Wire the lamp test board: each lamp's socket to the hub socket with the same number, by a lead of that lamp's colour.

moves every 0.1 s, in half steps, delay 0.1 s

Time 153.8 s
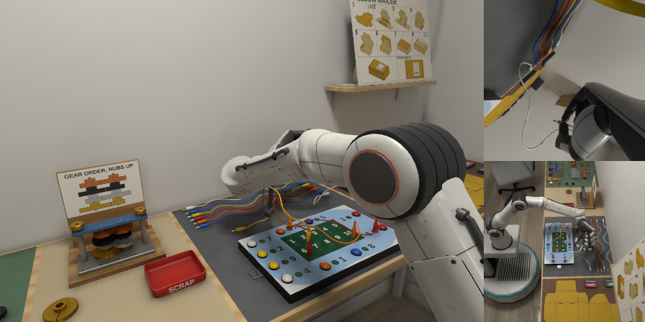C518 R564561448599486498501499600000t525553655i526577657m509562594r486559585l469558576e546529331

hold
hold
hold
hold
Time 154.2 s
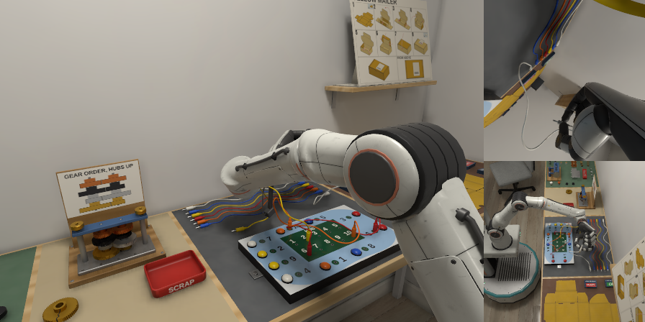C518 R564561448599486498501499600000t525553655i526577657m509562594r486559585l469558576e546529331

hold
hold
hold
hold
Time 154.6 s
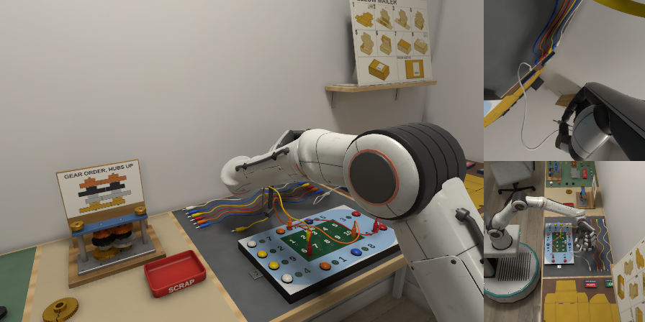C518 R564561448599486498501499600000t525553655i526577657m509562594r486559585l469558576e546529331

hold
hold
hold
hold
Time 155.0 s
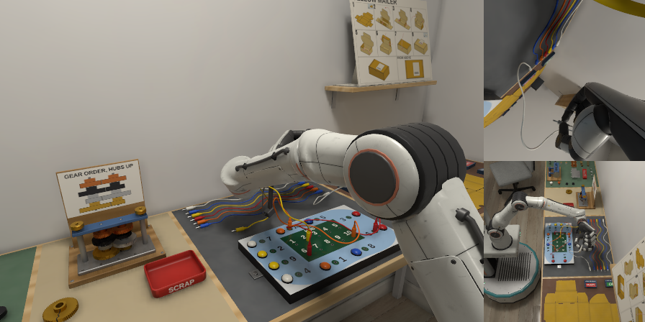C518 R564561448599486498501499600000t525553655i526577657m509562594r486559585l469558576e546529331

hold
hold
hold
hold
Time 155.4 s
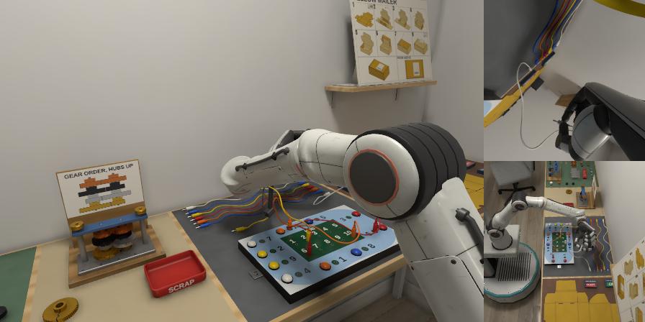C518 R564561448599486498501499600000t525553655i526577657m509562594r486559585l469558576e546529331

hold
hold
hold
hold
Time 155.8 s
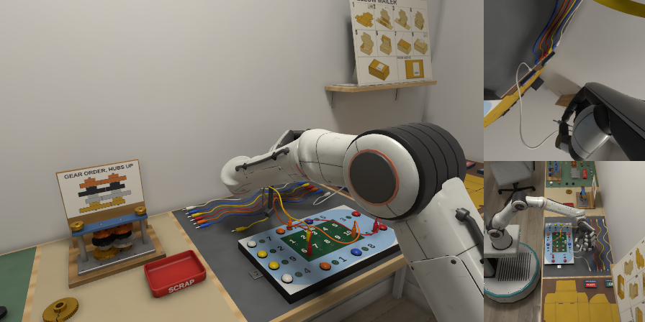C518 R564561448599486498501499600000t525553655i526577657m509562594r486559585l469558576e546529331

hold
hold
hold
hold
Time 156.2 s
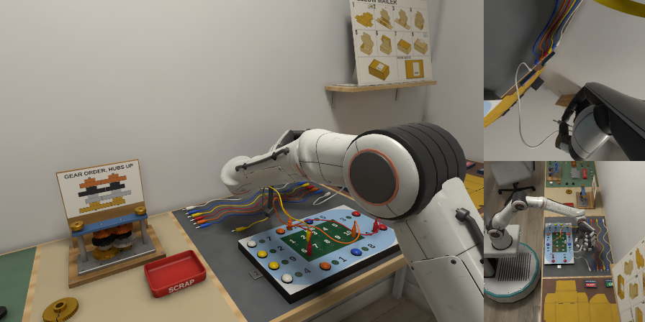C518 R564561448599486498501499600000t525553655i526577657m509562594r486559585l469558576e546529331

hold
hold
hold
hold
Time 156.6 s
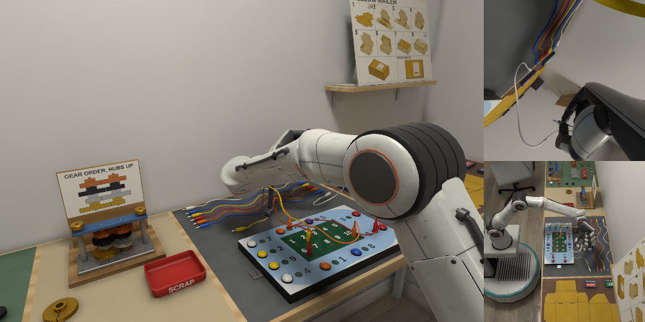C518 R564561448599486498501499600000t525553655i526577657m509562594r486559585l469558576e546529331

Rt501503499i501496497
hold
hold
hold
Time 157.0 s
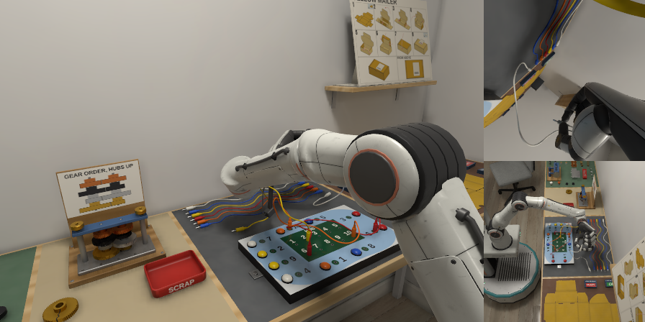C518 R564561448599486498501499600000t525553655i526577657m509562594r486559585l469558576e546529331

hold
hold
hold
hold
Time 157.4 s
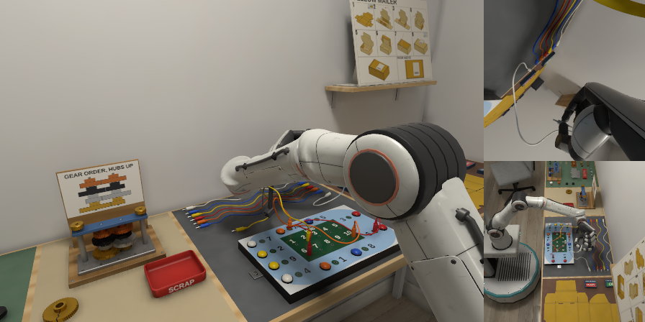C518 R564561448599486498501499600000t525553655i526577657m509562594r486559585l469558576e546529331

hold
hold
hold
hold
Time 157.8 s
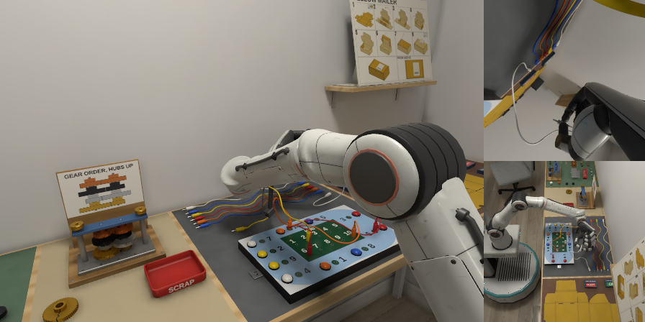C518 R564561448599486498501499600000t525553655i526577657m509562594r486559585l469558576e546529331

hold
hold
hold
hold
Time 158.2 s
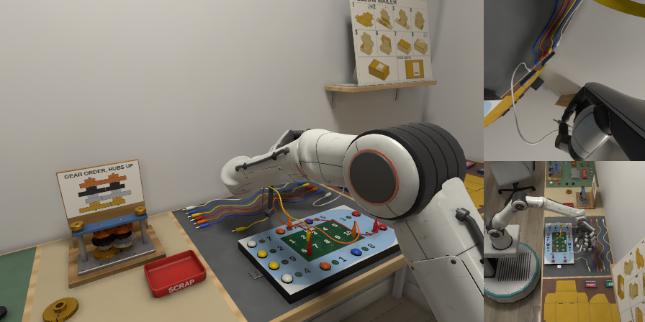C518 R564561448599486498501499600000t525553655i526577657m509562594r486559585l469558576e546529331

hold
hold
hold
hold
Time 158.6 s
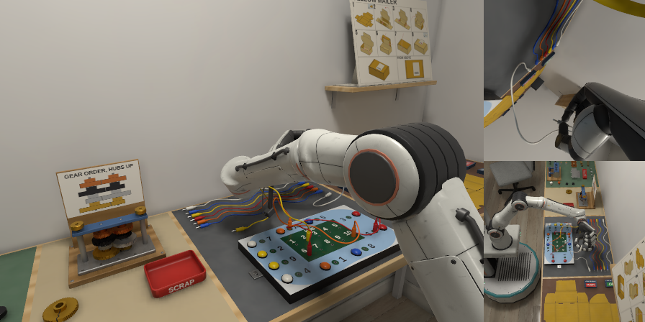C518 R564561448599486498501499600000t525553655i526577657m509562594r486559585l469558576e546529331

hold
hold
R507496499
R516496499
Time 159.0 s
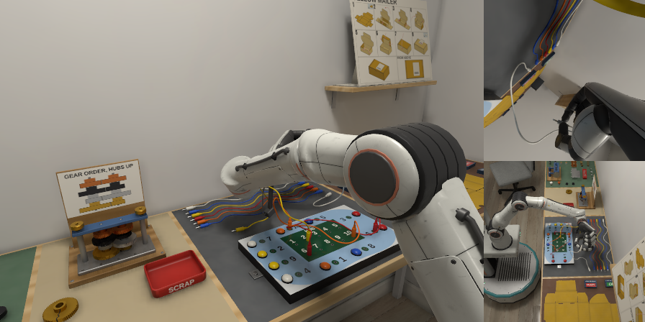C518 R564561448599486498501499600000t525553655i526577657m509562594r486559585l469558576e546529331

R530494502
R540494505498500499500
R544494507
R546492506499500502500
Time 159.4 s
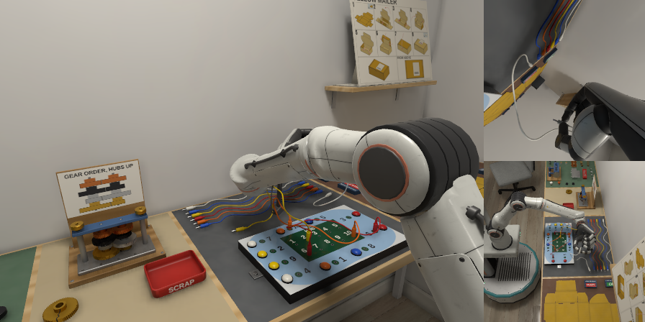C518 R570560449599486498502500600000t525553655i526577657m509562594r486559585l469558576e548528331

R545490505500500504500
R546488506
R542488506502498505500
R539486507501500507500
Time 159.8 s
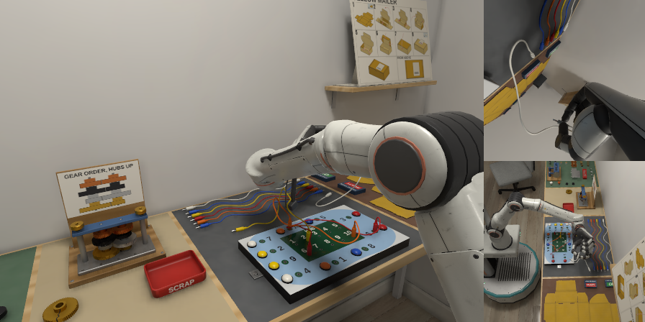C518 R580558451599488498502500600000t525553655i526577657m509562594r486559585l469558576e552526330

R529488504
R519494503t500503499i501497499r500500499
R509496500499498502500
Ri500497499
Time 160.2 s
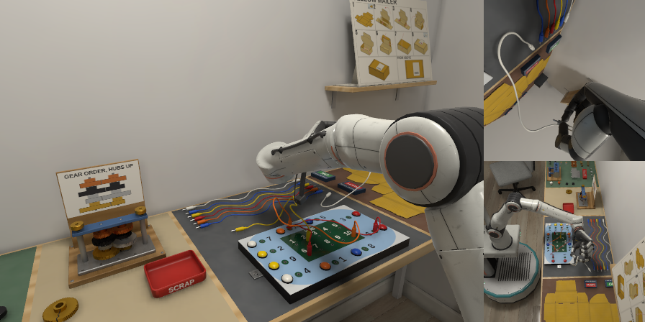C518 R586557452600491498502500600000t525553655i527577657m509562595r486559584l469558576e555525329

hold
hold
hold
hold
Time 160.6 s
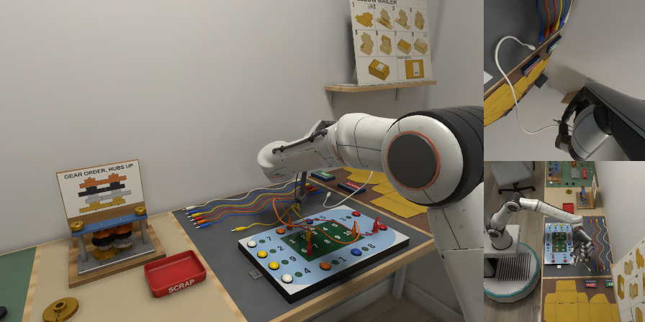C518 R586557452600491498502501600000t525553655i526577657m509562595r486559584l469558576e556524328

hold
hold
hold
hold
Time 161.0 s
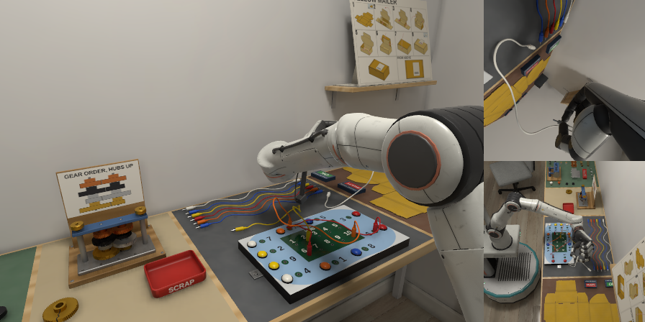C518 R586557452600491499502501600000t525553655i526577657m509562595r486559584l469558576e556524328

hold
hold
hold
hold
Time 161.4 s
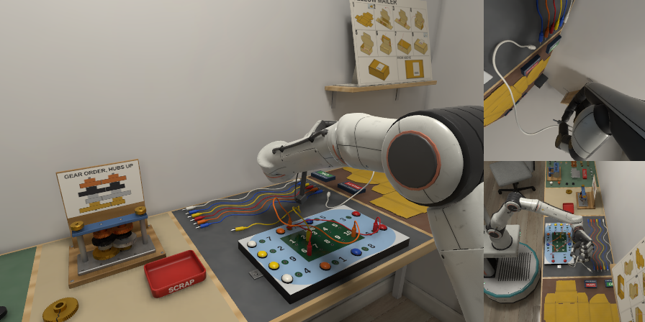C518 R586557452600491499502501600000t525553655i526577657m509562595r486559584l469558576e556524328

hold
hold
hold
hold
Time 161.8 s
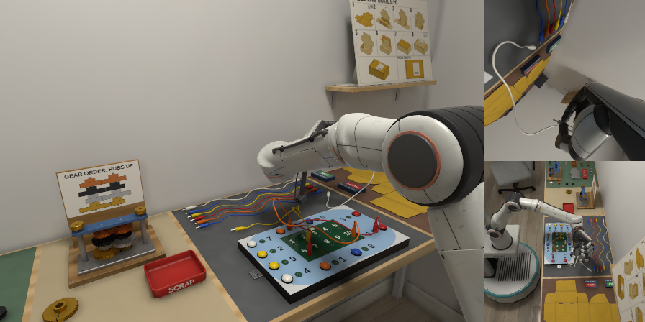C518 R586557452600491499502501600000t525553655i526577657m509562595r486559584l469558576e556524328

hold
hold
hold
hold
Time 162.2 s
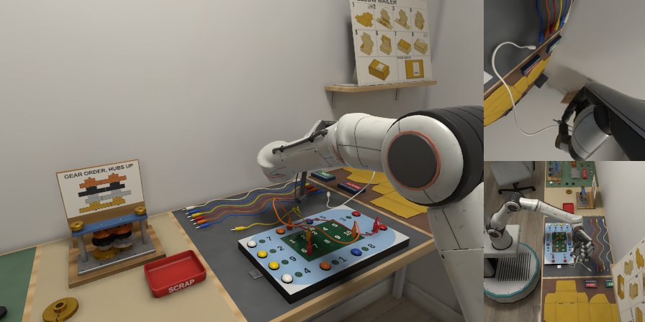C518 R586557452600491499502501600000t525553655i526577657m509562595r486559584l469558576e556524328

hold
hold
hold
hold
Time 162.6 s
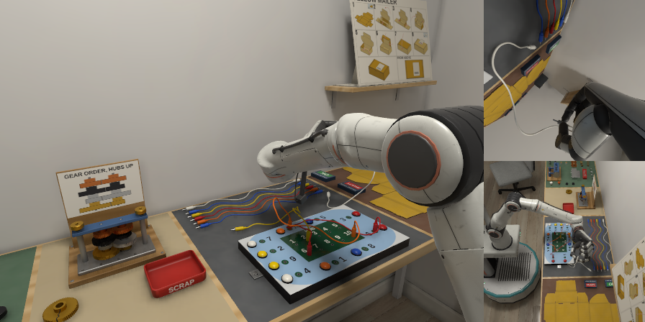C518 R586557452600491499502501600000t525553655i526577657m509562595r486559584l469558576e556524328

hold
hold
hold
hold
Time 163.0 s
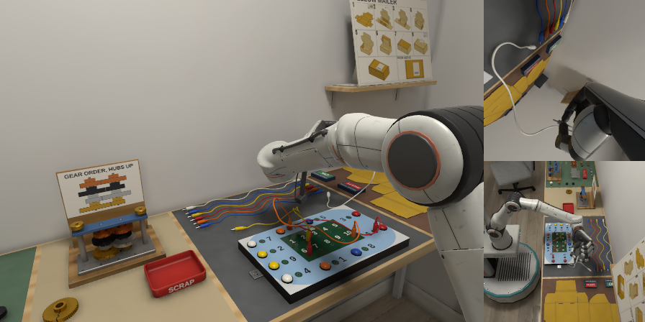C518 R586557452600491499502501600000t525553655i526577657m509562595r486559584l469558576e556524328

hold
hold
hold
hold
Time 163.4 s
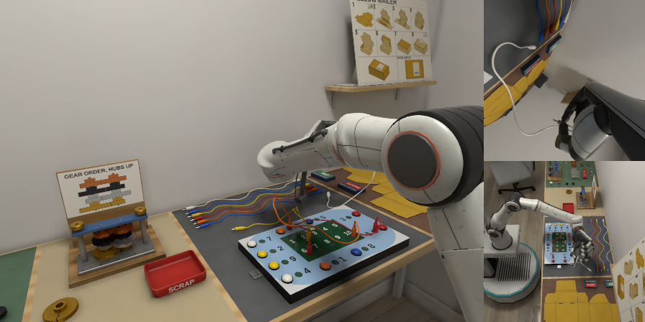C518 R586557452600491499502501600000t525553655i526577657m509562595r486559584l469558576e556524328

hold
hold
hold
hold
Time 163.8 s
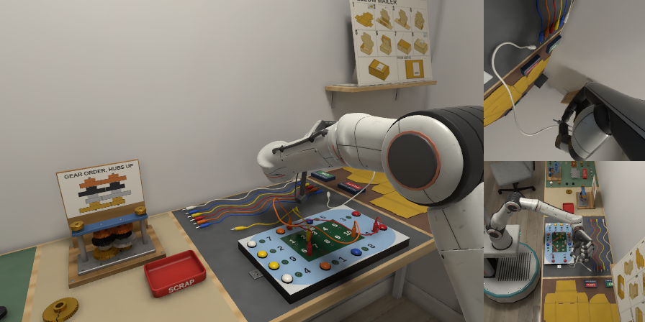C518 R586557452600491499502501600000t525553655i526577657m509562595r486559584l469558576e556524328

hold
hold
hold
hold
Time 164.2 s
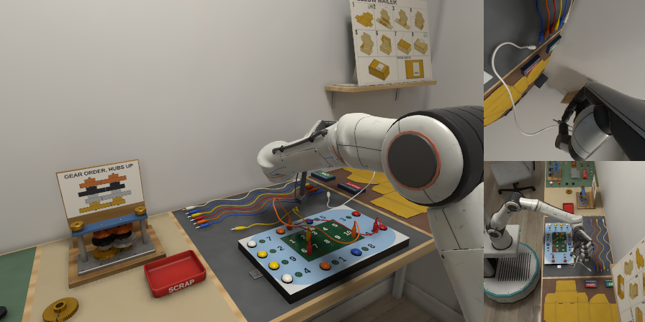C518 R586557452600491499502501600000t525553655i526577657m509562595r486559584l469558576e556524328

hold
hold
R498488495502498505500
R495476488501498512500
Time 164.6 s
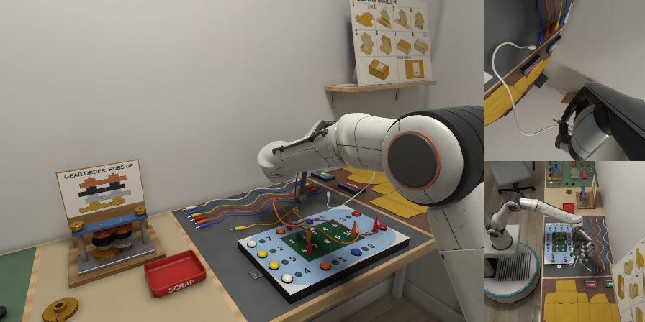C518 R586557452600492499501501600000t525553655i526577657m509562595r486559584l469558576e556524328

R488458476501494521500
R480454465500492530500
R468468445499492536500t500504498i501496498m500500499
R458496433497490537500t500505498i501495498m500501498r500501498l501501499
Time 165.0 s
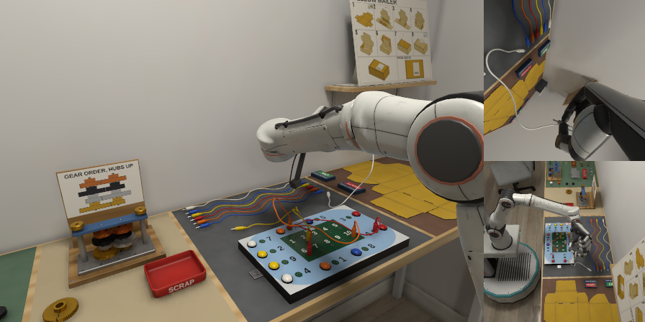C518 R582549446600509503497500600000t525553655i526577657m509562595r486559584l469558576e558519320

R449512424498490535500i501495497m500501497r500501497l500501498
R449522420499494533500t500506497i501494497m500501497r500501497l500501497
R449532420496494529500t500507497m500501497r500501497
R449538420496496525500
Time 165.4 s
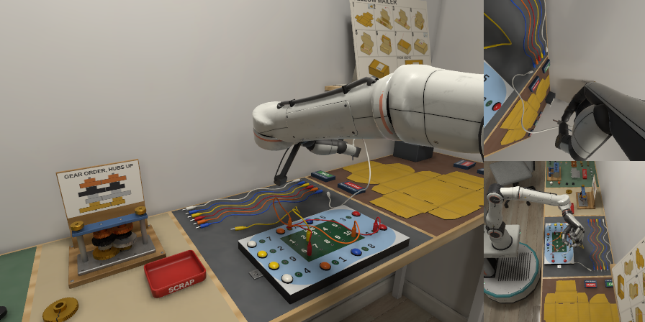C518 R570555430594533510489500599000t525553655i526577657m509564591r486560581l469559573e562513303

R450542422498498521500
R452550423497498519500i501493496m500500499
R459556431496498516500
R466562444494500515500
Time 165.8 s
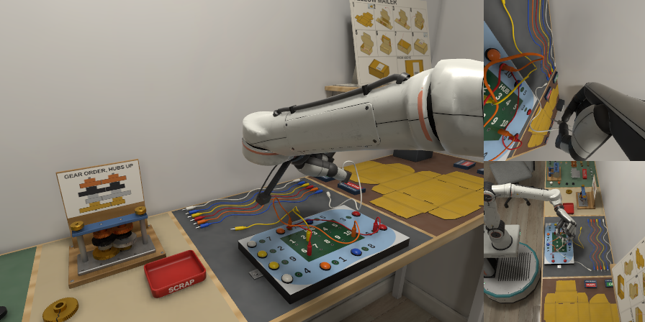C518 R559565414587546514485499599000t525553655i526577657m509564589r486561580l469559573e567510291

R477566466496500512500
R490566484498500508500
R498562495
R501554498498500504500
